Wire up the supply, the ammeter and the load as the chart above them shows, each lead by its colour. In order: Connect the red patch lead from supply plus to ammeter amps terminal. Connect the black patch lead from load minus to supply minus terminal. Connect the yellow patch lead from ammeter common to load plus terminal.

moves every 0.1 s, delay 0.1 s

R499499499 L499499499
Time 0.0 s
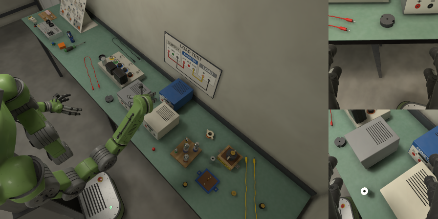C556 R469736430487571570598501518126t518426647i518574647m482574647r482426647e430732340 L354775445558561553566503425126t518574647i518426647m482426647r482574647e366758356

R499497499 L499497499
R499490499e500491500 L499491499e500491499
R499482499e500482500 L499482499e500483499
R499475499e501477501 L499476499e499479500
R499474499e501477501 L499474499e499479501
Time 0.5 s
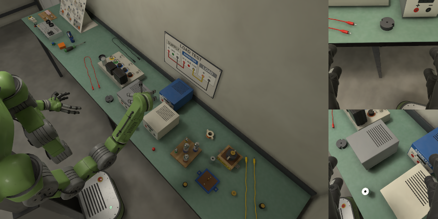C556 R469731430487571570598501518126t518426647i518574647m482574647r482426647e431728340 L354769445558562553566503425126t518574647i518426647m482426647r482574647e366754356

R499475499e501477501 L499475499e499478500
R499478499e500478500 L499478499e500478500
R499480499e500479500 L499480499e500478499
R500484499e499482499 L499483500e500479498
R499490499e499489499 L499490499e500486498
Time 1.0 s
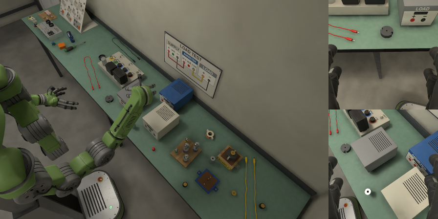C556 R469718430487571570598501518126t518426647i518574647m482574647r482426647e431716340 L354757445558562553566503425126t518574647i518426647m482426647r482574647e366742356

R499497499 L499497499
hold
hold
hold
hold
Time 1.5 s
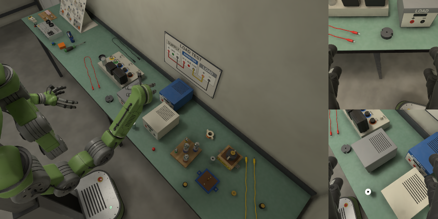C556 R469717430487571570598501518126t518426647i518574647m482574647r482426647e430713340 L354756445558561553566503425126t518574647i518426647m482426647r482574647e366739356

B504500503
B513500510
B525500519
B535500527
B543501533
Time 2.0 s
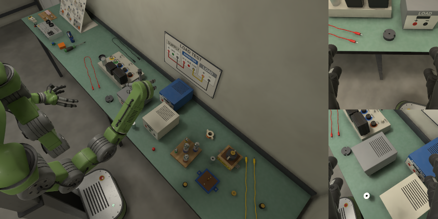C556 R469716437485570569598500521126t518426647i518574647m482574647r482426647e435713345 L355755448556561556569503427126t518574647i518426647m482426647r482574647e370739359

B549501537
B550501538
L499500500 B548501537
B543501533
B535501527
